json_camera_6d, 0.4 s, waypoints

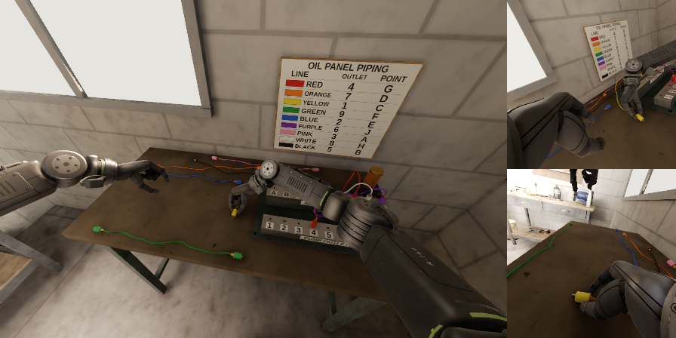R -64 148 663, -21 94 25, -91 -28 32, 3, tips 13 28 104, 13 52 105, 6 37 54, -8 33 50, -18 33 45. L -272 47 536, 47 66 58, -46 75 -48, 17, tips 13 -19 105, 13 -60 105, 5 -36 62, -8 -34 55, -18 -33 50. Base. Head 0 42. Camera 572, 0 -74 -67
{"right": {"position": [-0.064, 0.148, 0.663], "rotation": [-0.370, 0.162, -0.915, -0.905, -0.284, 0.316], "gripper": 0.003, "thumb": [0.013, 0.028, 0.104], "index": [0.013, 0.052, 0.105], "middle": [0.006, 0.037, 0.054], "ring": [-0.008, 0.033, 0.050], "little": [-0.018, 0.033, 0.045]}, "left": {"position": [-0.272, 0.047, 0.536], "rotation": [0.752, 0.044, -0.658, -0.463, 0.746, -0.479], "gripper": 0.017, "thumb": [0.013, -0.019, 0.105], "index": [0.013, -0.060, 0.105], "middle": [0.005, -0.036, 0.062], "ring": [-0.008, -0.034, 0.055], "little": [-0.018, -0.033, 0.050]}, "base": [0.000, 0.000, 0.000], "head": [0.001, 0.733]}

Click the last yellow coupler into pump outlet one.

{"right": {"position": [-0.056, 0.115, 0.631], "rotation": [-0.337, 0.327, -0.883, -0.928, -0.273, 0.253], "gripper": 0.000, "thumb": [0.014, 0.032, 0.103], "index": [0.014, 0.048, 0.104], "middle": [0.006, 0.038, 0.053], "ring": [-0.008, 0.034, 0.048], "little": [-0.018, 0.034, 0.044]}, "left": {"position": [-0.271, 0.047, 0.536], "rotation": [0.752, 0.044, -0.658, -0.463, 0.746, -0.479], "gripper": 0.017, "thumb": [0.012, -0.019, 0.105], "index": [0.012, -0.060, 0.105], "middle": [0.005, -0.037, 0.061], "ring": [-0.008, -0.034, 0.055], "little": [-0.018, -0.033, 0.050]}, "base": [0.000, 0.000, 0.000], "head": [0.001, 0.733]}
